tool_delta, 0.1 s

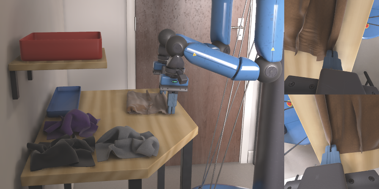R 87 385 1458, -7 100 0, -100 -7 -4, 2. L 101 386 1203, -7 100 0, 100 7 4, 2. Base. Camera 402, 0 27 96, 100 0 0

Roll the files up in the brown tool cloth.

R500501498499500500498 L500499498501500500498 B500500500
